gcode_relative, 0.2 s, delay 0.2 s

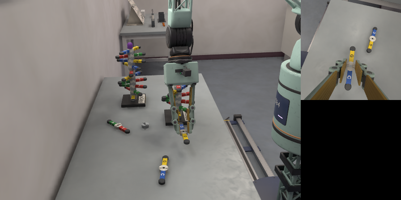R 565 155 80, -1 37 -93, 100 6 1, 31. Camera 679 1141 645, 1 -91 -41, -100 1 -4

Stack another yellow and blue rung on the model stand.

G91 G1 X-6.2 Y-12.7 Z33.8 A0.1 B0.0 C7.1 S20.1
